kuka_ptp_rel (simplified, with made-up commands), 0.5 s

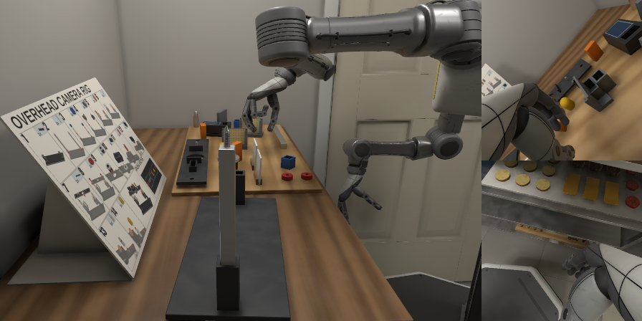R joints 2 14 -33 98 -155 87 -162, 299 -20 555, -62 1 -78, 73 36 -58, 104, tips 9 -10 133, 25 112 135, 7 113 135, -11 113 131. L joints 72 62 -84 134 50 -107 118, 550 263 898, -12 18 -98, -82 -58 -1, 31, tips 15 -27 134, 25 -74 136, 7 -74 135, -11 -43 71. Torso joints 667. Base. Camera 7 1220 1177, 51 -79 -33, -84 -54 0

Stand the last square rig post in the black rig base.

R: PTP_REL {A1 -0.06, A2 -0.04, A3 -0.04, A4 -0.49, A5 -0.05, A6 -0.49, A7 -0.19}
L: PTP_REL {A1 0.97, A2 -11.90, A3 -1.55, A4 -3.81, A5 -5.35, A6 3.35, A7 13.98}
L: GRIP(31.5)
SET_torso({t1 3.1})
